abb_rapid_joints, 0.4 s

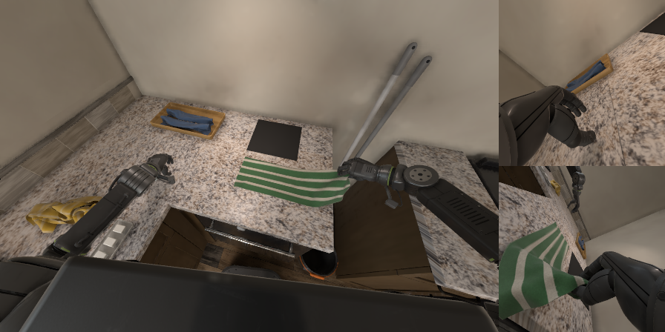R joints 12 68 -28 97 125 -39 -99, 492 -299 1027, 47 22 -86, 21 92 35, 0, tips 16 33 103, 19 44 106, 7 44 106, -10 39 102, -23 40 92. L joints -13 49 -3 119 10 -52 47, 473 361 998, 28 6 -96, -94 -20 -29, 34, tips 12 -16 104, 18 -63 105, 3 -63 105, -11 -63 102, -23 -65 92. Torso joints 883. Base. Head 6 54. Camera 125 7 1543, 58 6 -81, 10 -100 0
T_ROB_R: MoveAbsJ [11.7,67.9,-28.4,97.1,125.3,-39.1,-99.0], vmax, fine, tool0;
T_ROB_R: g_MoveTo 0.0;
T_ROB_R: Set_thumb [16.2,32.8,103.3];
T_ROB_R: Set_index [18.6,43.8,106.0];
T_ROB_R: Set_middle [7.2,43.5,105.8];
T_ROB_R: Set_ring [-10.5,38.5,102.4];
T_ROB_R: Set_little [-23.3,40.0,91.9];
T_ROB_L: MoveAbsJ [-13.4,49.0,-3.2,119.0,9.9,-51.9,47.1], vmax, fine, tool0;
T_ROB_L: g_MoveTo 34.3;
T_ROB_L: Set_thumb [12.2,-16.0,104.3];
T_ROB_L: Set_index [17.9,-62.8,105.2];
T_ROB_L: Set_middle [3.4,-63.0,105.2];
T_ROB_L: Set_ring [-10.6,-63.3,102.4];
T_ROB_L: Set_little [-22.9,-65.0,91.8];
Set_torso [882.5];
Set_base [0.0,0.0,0.0];
Set_head [5.7,54.3];

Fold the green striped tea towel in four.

T_ROB_R: MoveAbsJ [12.6,68.3,-29.1,98.3,124.0,-38.4,-97.2], vmax, fine, tool0;
T_ROB_R: Set_thumb [17.7,64.5,84.9];
T_ROB_R: Set_index [14.9,21.1,94.9];
T_ROB_R: Set_middle [4.5,33.4,99.6];
T_ROB_R: Set_ring [-10.5,38.4,102.4];
T_ROB_R: Set_little [-23.2,39.9,91.9];
T_ROB_L: MoveAbsJ [-14.1,50.3,-3.4,120.2,12.3,-50.4,46.2], vmax, fine, tool0;
T_ROB_L: g_MoveTo 37.4;
T_ROB_L: Set_thumb [12.2,-14.0,104.3];
T_ROB_L: Set_index [17.9,-64.8,105.2];
T_ROB_L: Set_middle [3.4,-65.0,105.2];
T_ROB_L: Set_ring [-10.6,-65.3,102.4];
T_ROB_L: Set_little [-22.9,-67.0,91.8];
